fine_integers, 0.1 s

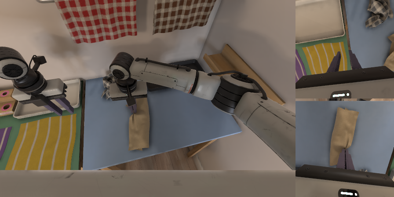R 432 65 55, 1 -3 -100, -10 99 -3, 2. L 399 338 102, 4 1 -100, 22 -98 0, 34. Base. Head 0 56. Camera 141 0 574, 56 0 -83, 0 -100 0
43188,6451,5509,-1635,31318,-452,190,39893,33796,10200,-31180,-3447,-693,3416,0,0,0,4,9758

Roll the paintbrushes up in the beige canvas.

43188,5872,6708,-1636,31322,-725,0,39893,33799,10186,-31179,-3446,-692,3416,-6,2,0,4,9758
